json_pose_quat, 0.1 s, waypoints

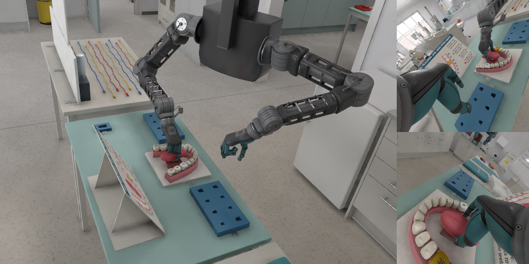R 369 -34 75, 0 0 -100, 48 88 0, 33, tips 15 14 124, 15 79 126, 6 45 63, -10 43 56. L 414 272 243, 1 -1 -100, -50 86 -1, 28, tips 15 -17 125, 15 -77 125, 7 -44 74, -10 -40 66. Base. Camera 1443 750 1082, -71 -44 -55, -58 81 9
{"right": {"position": [0.369, -0.034, 0.075], "rotation": [0.000, 0.249, 0.968, 0.000], "gripper": 0.033, "thumb": [0.015, 0.014, 0.124], "index": [0.015, 0.079, 0.126], "middle": [0.006, 0.045, 0.063], "ring": [-0.010, 0.043, 0.056]}, "left": {"position": [0.414, 0.272, 0.243], "rotation": [0.003, -0.261, 0.965, -0.004], "gripper": 0.028, "thumb": [0.015, -0.017, 0.125], "index": [0.015, -0.077, 0.125], "middle": [0.007, -0.044, 0.074], "ring": [-0.010, -0.040, 0.066]}, "base": [0.000, 0.000, 0.000]}

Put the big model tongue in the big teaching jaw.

{"right": {"position": [0.370, -0.034, 0.069], "gripper": 0.017, "thumb": [0.016, 0.030, 0.122], "index": [0.016, 0.063, 0.124]}, "left": {"position": [0.414, 0.271, 0.243], "rotation": [0.001, -0.256, 0.967, -0.003]}}
